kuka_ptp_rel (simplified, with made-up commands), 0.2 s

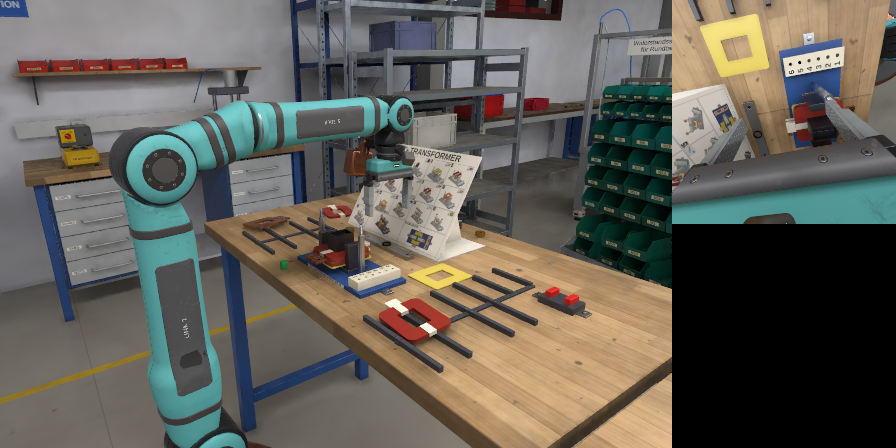R joints 13 -6 97 0 91 -89, 570 -114 173, -3 1 -100, -97 24 3, 110. Base. Camera -354 -732 495, 72 62 -31, 64 -77 -3

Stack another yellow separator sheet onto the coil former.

PTP_REL {A1 2.31, A2 0.58, A3 0.34, A4 0.13, A5 -1.39, A6 16.05}
